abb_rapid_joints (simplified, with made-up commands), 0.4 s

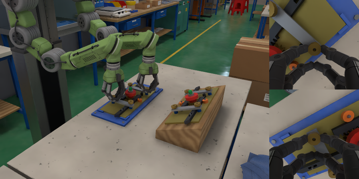R joints -15 -4 44 74 116 152 68, 486 -93 56, 0 0 -100, 45 90 0, 18, tips 18 -17 146, 18 17 146, -18 5 142, -18 -5 142. L joints -15 17 44 43 46 -129 -76, 583 61 56, 0 0 -100, 74 67 0, 19, tips 18 18 147, 18 -17 147, -18 -6 143, -18 6 143. Torso joints 703. Base. Camera 1057 -898 598, -44 77 -45, 87 50 0
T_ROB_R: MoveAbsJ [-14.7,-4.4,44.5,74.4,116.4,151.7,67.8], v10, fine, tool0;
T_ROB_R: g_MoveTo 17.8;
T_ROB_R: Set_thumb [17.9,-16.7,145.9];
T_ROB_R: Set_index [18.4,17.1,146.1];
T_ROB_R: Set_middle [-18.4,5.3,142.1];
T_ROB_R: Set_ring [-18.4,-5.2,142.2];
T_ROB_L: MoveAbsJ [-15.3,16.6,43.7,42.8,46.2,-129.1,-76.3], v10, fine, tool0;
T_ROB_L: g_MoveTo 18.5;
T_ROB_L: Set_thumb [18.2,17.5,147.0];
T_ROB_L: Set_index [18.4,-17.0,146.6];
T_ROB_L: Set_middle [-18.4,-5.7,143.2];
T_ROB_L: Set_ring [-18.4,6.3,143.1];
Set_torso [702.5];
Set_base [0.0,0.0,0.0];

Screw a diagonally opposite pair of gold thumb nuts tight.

T_ROB_R: MoveAbsJ [-13.8,-7.6,45.6,77.2,114.7,153.9,120.1], v50, fine, tool0;
T_ROB_R: g_MoveTo 2.8;
T_ROB_R: Set_thumb [18.9,0.3,138.9];
T_ROB_R: Set_index [18.4,-8.0,135.1];
T_ROB_R: Set_middle [-18.4,-8.7,135.1];
T_ROB_R: Set_ring [-18.4,8.8,135.2];
T_ROB_L: MoveAbsJ [-16.2,14.6,39.7,52.2,50.2,-134.9,-126.6], v100, fine, tool0;
T_ROB_L: g_MoveTo 3.1;
T_ROB_L: Set_thumb [18.2,6.5,142.9];
T_ROB_L: Set_index [18.4,-1.0,140.6];
T_ROB_L: Set_middle [-18.4,0.3,140.2];
T_ROB_L: Set_ring [-18.4,0.2,140.1];
Set_base [0.0,0.2,0.0];
